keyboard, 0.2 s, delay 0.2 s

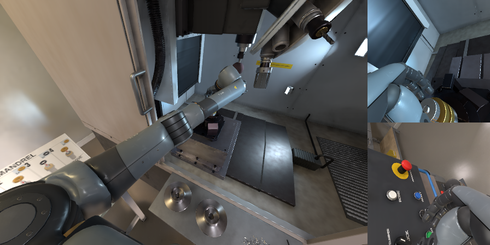R 793 354 -290, 36 19 91, 54 75 -37, 27, tips 16 25 124, 25 68 125, 6 68 125, -14 68 121. L 183 380 633, 0 100 -1, 26 -1 -97, 50, tips 17 -13 123, 27 -80 125, 6 -80 125, -16 -80 121. Base. Head 20 40. Camera 795, 0 64 77, 100 0 0

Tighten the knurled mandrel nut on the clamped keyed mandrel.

L> w1 x13 thumb 0 -1 0 index 0 2 0 middle 0 2 0 ring 0 2 0
